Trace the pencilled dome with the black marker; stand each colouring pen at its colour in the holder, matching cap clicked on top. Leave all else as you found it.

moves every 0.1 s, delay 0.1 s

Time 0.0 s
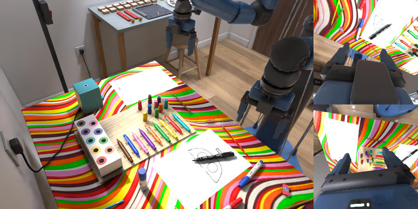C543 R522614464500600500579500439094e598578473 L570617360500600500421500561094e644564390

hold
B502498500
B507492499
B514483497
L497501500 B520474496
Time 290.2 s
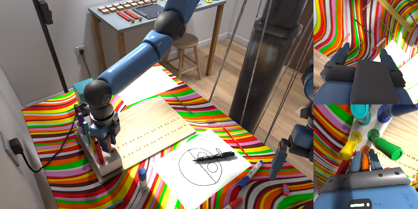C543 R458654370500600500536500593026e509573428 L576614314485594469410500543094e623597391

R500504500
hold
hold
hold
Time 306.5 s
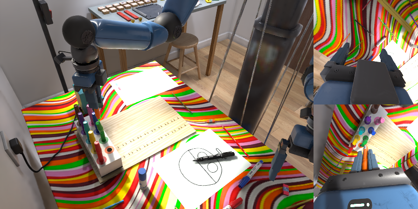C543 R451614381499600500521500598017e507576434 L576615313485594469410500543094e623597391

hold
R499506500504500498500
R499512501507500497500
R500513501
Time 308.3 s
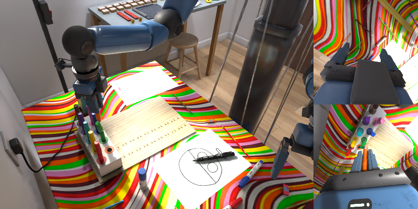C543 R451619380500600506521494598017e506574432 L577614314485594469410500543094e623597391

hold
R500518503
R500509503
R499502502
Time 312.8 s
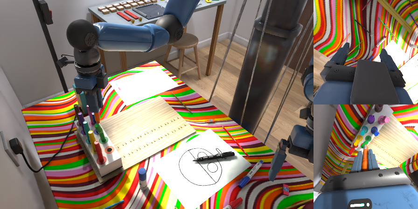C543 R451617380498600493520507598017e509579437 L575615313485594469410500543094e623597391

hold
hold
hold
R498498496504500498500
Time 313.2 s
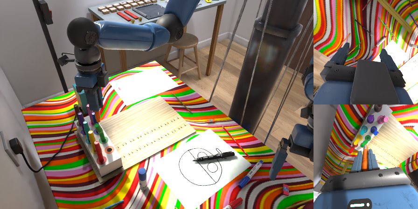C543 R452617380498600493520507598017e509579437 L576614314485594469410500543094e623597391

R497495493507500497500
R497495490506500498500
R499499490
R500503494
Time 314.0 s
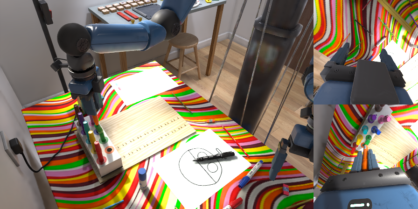C543 R450617376501600501521499598017e505573431 L576614314485594469410500543094e623597391

R501503505502500500500
R501503505502500499500
R501504506502500499500
R501504506502500499500
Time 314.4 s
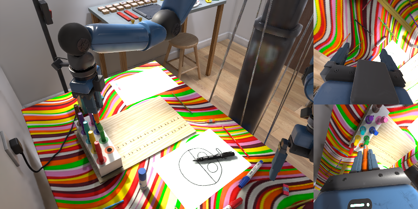C543 R451617378501600503521497598017e505573432 L576614313485594469410500543094e623597391

R502505506503500499500
R502506506
R501508506
R501510506500500500500
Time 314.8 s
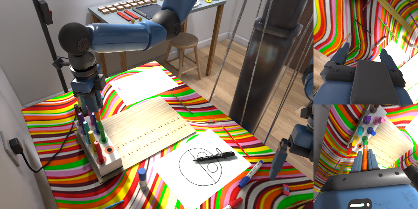C543 R451617380502600505521495598017e506573432 L576614314485594469410500543094e623597391

R502513506
hold
R501513504
hold
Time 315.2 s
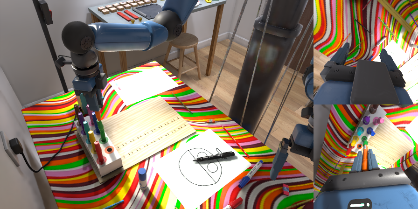C543 R451617381500600504521496598017e506575433 L576614314485594469410500543094e623597391

hold
R501516505500500499500
R502519507498500499500
R502520508498500499500
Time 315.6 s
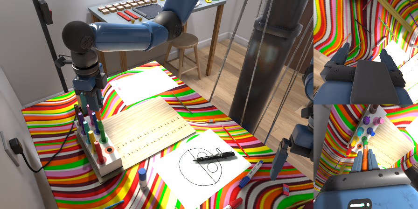C543 R451617381500600502520498598017e507575434 L576614314485594469410500543094e623597391

R501521508499500499500
R501522508499500499500
R501522508499501498500
R501522507500501498500
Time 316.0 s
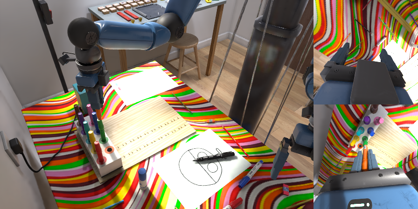C543 R452617383498600496520504598017e509578437 L577614314485594469410500543094e623597391

R501522507500500499500
R501522506
hold
hold
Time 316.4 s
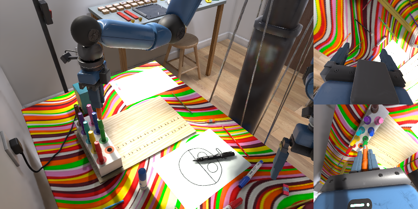C543 R452617384498600492520508598017e510580440 L577614314485594469410500543094e623597391

R500522502506500497500
R500522501509500496500
R500522500509500496500
R500522500508500497500
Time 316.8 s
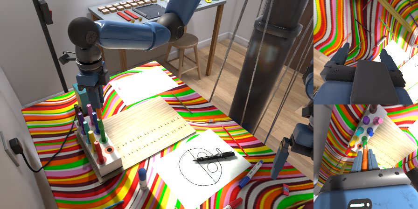C543 R452617383499600498520502598017e509579438 L577614314485594469410500543094e623597391

R500522501507500497500
R500522502506500497500
hold
hold
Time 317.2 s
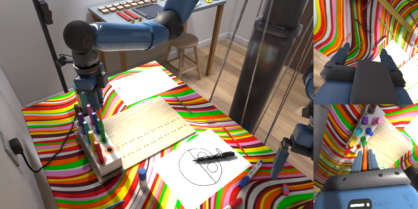C543 R452617382500600504520496598017e507576434 L577614314485594469410500543094e623597391

hold
R501523505
hold
R501523506501501498500
R501523507500501498500
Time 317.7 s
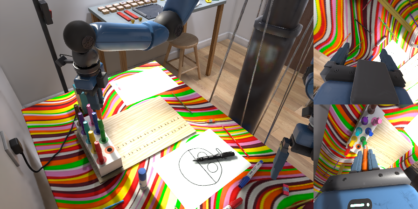C543 R452617382500600504520496598017e507576434 L577614314485594469410500543094e623597391

R501523507500500498500
R501523507501500498500
R501523506502500498500
hold
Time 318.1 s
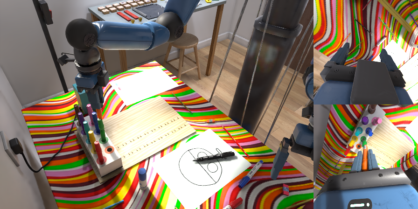C543 R452617383500600500521500598017e508577436 L577614314485594469410500543094e623597391

hold
R501523506
R501523507502500498500
R501523508
R501523508502500498500
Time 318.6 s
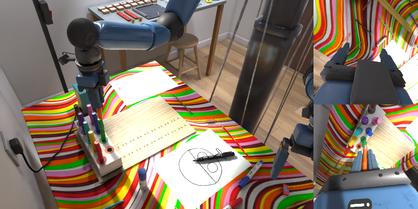C543 R452617384499600499520501598017e508578437 L577614314485594469410500543094e623597391

hold
hold
hold
R501523507
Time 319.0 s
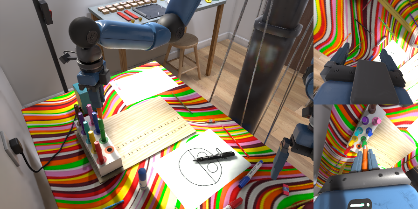C543 R452617385499600497520503598017e509579438 L577614314485594469410500543094e623597391

R501523507
R500522507502501498500
R501520506
R501520505502500498500
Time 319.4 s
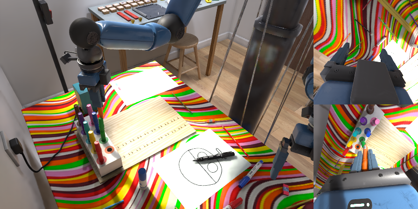C543 R453618386499600498521502598017e509580439 L577614314485594469410500543094e623597391

hold
hold
R500520502502500498500
R500521500501500498500
R500521499
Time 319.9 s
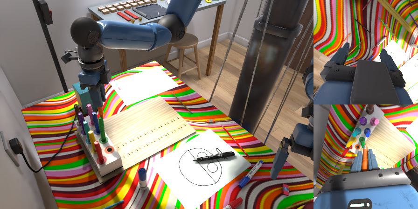C543 R453618386498600497521503598017e510580439 L577614314485594469410500543094e623597391

R500522498
R500523498
R500523498
R500523498
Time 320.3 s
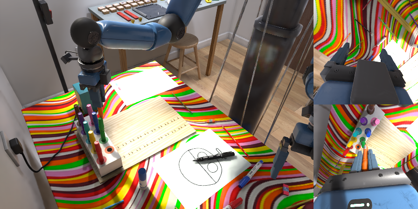C543 R452618386498600497521503598017e510580439 L577614314485594469410500543094e623597391

R500523499
hold
hold
hold
R501523498
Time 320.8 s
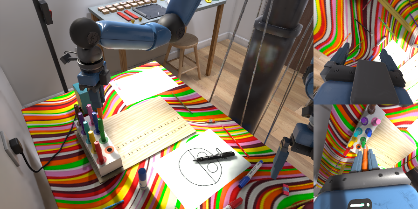C543 R452618385498600497521503598017e509579438 L577614314485594469410500543094e623597391

R501523496
R500523495502500497500
R499524495503500497500
R499524495503500498500
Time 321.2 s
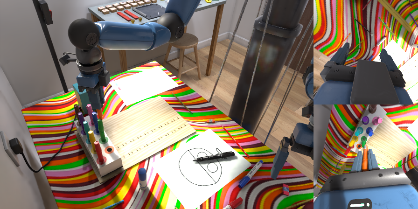C543 R452618383499600498521502598017e509578437 L577614314485594469410500543094e623597391

R500524495503500498500
R500524496
R499524496502499497500
hold
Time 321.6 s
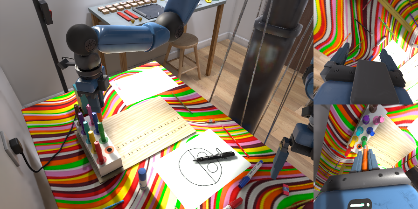C543 R452619381500600501521499598017e508577435 L577614314485594469410500543094e623597391

hold
hold
R501520500
R501522500500500499500
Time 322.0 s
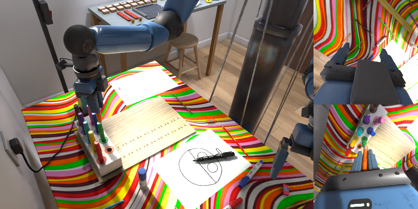C543 R452619381500600503521497598017e507575434 L577614314485594469410500543094e623597391

hold
R500521500
R500514501500500498500
R500506502499500498500
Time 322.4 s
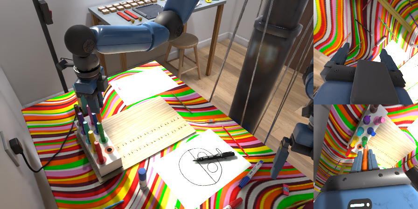C543 R452619381500600502521498598017e507575434 L577614314485594469410500543094e623597391

R500503502
R500501503499500500500
R501497503
R502494501499499500500
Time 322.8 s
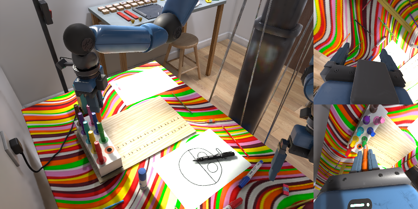C543 R451619382501600501521499598017e508577435 L576614313485594469410500543094e623597391

R503494496500495500500
R504496492500491500500
R507498487501487500500
R509500483501484500500
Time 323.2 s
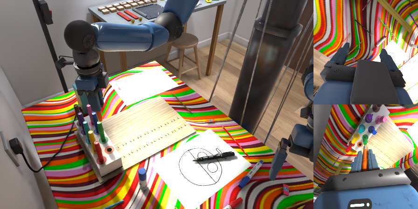C543 R453617380501600501514499599017e508576434 L576614314485594469410500543094e623597391

R509501482501483500500
R509503483501483500500
R508510486501482500500
R507518489501482500500
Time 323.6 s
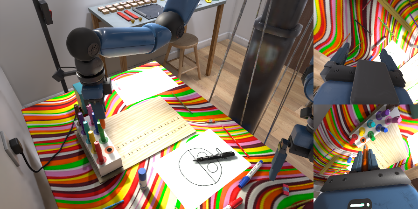C543 R457618372500600503485497599017e509574430 L576614313485594469410500543094e623597391

R504525494500483501500
R501529498500483501500
R501532500501482500500
R501531500501483500500
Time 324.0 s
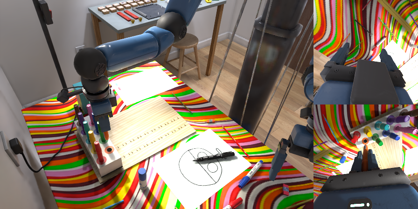C543 R458629369499600504459496591017e510574428 L576614313485594469410500543094e623597391

R500526500500486500500
R500520500500489500500
R500511500500494501500
hold
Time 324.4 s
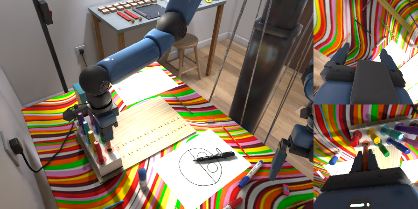C543 R458640369498600505442495581017e510573428 L576614313485594469410500543094e623597391

R500500501500500500500
hold
hold
R499501502498500498500
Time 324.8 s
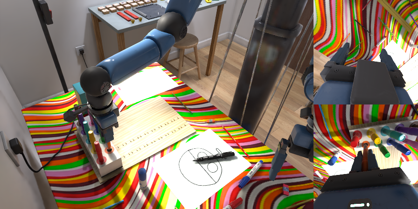C543 R458640369498600505441495581017e510574428 L576614314485594469410500543094e623597391

R498503503496500497500
R499507503
R500510501
R500513500499500500500
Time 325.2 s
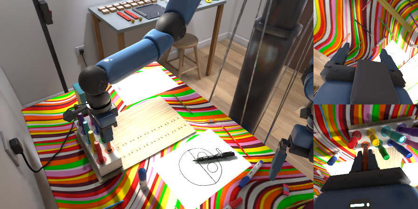C543 R458643370500600501441499581017e510575430 L576614314485594469410500543094e623597391

R500516499
R500518500
R500517500
R500515501
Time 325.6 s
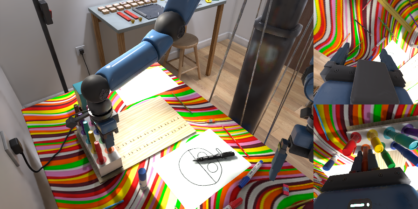C543 R458650370501600501441500581017e509573429 L576615313485594469410500543094e623597391

R500512501500500500510
R500508500500500500509
R500504499
hold
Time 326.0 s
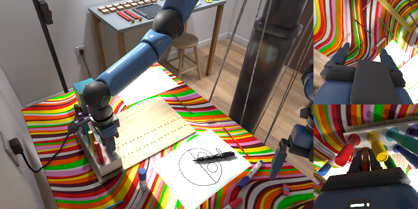C543 R458655370501600501441500581027e508571427 L576614314485594469410500543094e623597391

hold
R500500501
hold
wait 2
R501492500
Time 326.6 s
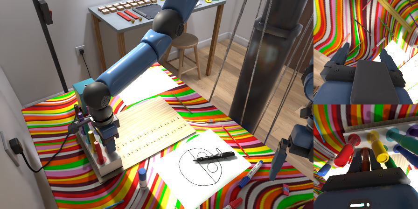C543 R458655370501600501441500581026e507571427 L576614314485594469410500543094e623597391

R501483500
R500473500
R500465500
R500462501
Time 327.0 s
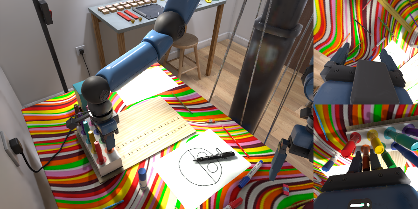C543 R458648370500600500441500581026e509574429 L576615313485594469410500543094e623597391

R500461501500501501500
R500460503499503503500
R502460509497505505500
R506468522496507508500
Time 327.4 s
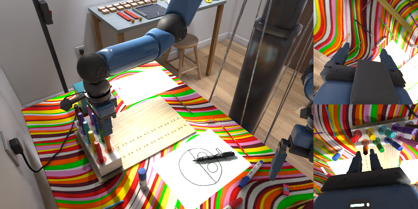C543 R458631371498600499443499582026e511577431 L576615313485594469410500543094e623597391

R509478534495509509500
R512485542495509509500
R513489546495509510500
R513491547495509510500
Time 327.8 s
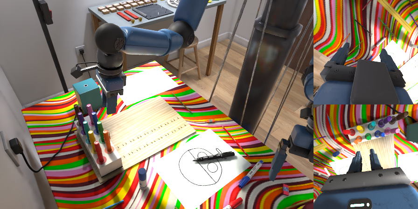C543 R461619384485599493453499588026e521588444 L576615313485594469410500543094e623597391

R512491545496509509500
R509492535497507507500
R506494523498504505500
R503498512499502503500
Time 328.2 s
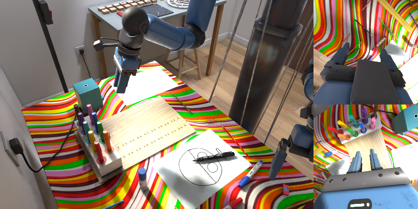C543 R467616401472595489464500593026e534596460 L576614314485594469410500543094e623597391

R501500504
hold
hold
R490505491501500496474
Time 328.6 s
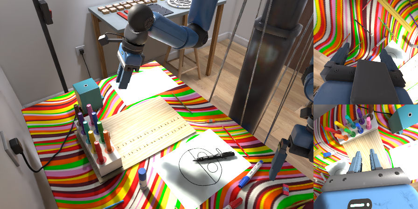C543 R468614405468594488466500594026e537596462 L576615313485594469410500543094e623597391

R479509482502500493500
R470512474504500491500
R466515469504500489500
R465515469504500489500
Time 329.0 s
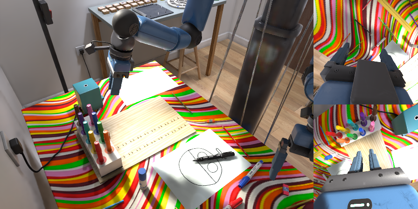C543 R460618398477597492466500594015e527593454 L576614314485594469410500543094e623597391

R466514471504500489500
R470513473503500490500
R473512476502500492500
R481513483502500494500
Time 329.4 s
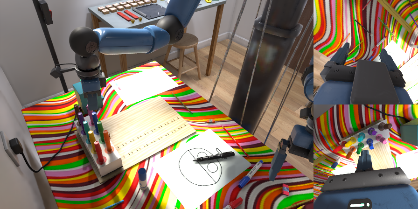C543 R446624387492600497466500594000e508579439 L576615313485594469410500543094e623597391

R490515491501500497500
R496515496500500499500
R499512499
R500509500
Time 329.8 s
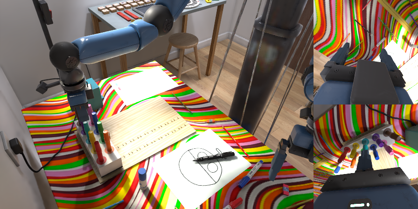C543 R439631380500600500466500594000e500569432 L576615313485594469410500543094e623597391

R501509501
R501509501
R502513501
R502516502
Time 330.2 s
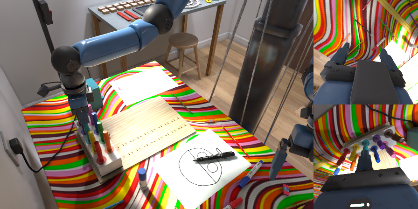C543 R439634380499600500466500594000e499569432 L576614314485594469410500543094e623597391

R502519502
R501521503
R502523503
R502524503
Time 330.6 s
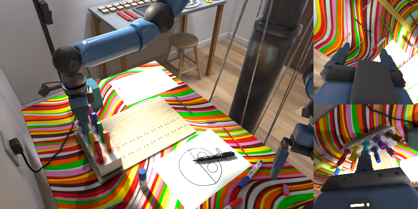C543 R439634380498600499466501594000e499569432 L577614314485594469410500543094e623597391

hold
hold
R503523503
R502517503
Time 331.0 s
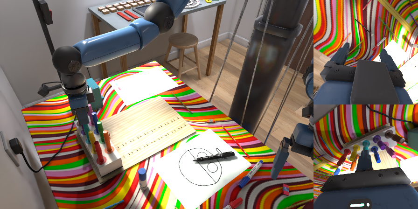C543 R439634380498600499466501594000e499568432 L577614314485594469410500543094e623597391

R502511503
R501503502
R501495501
R501483500
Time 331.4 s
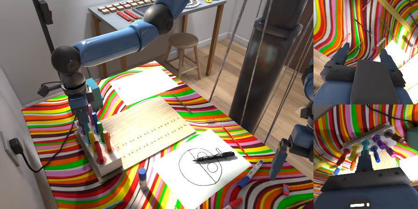C543 R439634380500600500466500594000e500570433 L576615314485594469410500543094e623597391

R501474500
R502481501
R501493501
hold
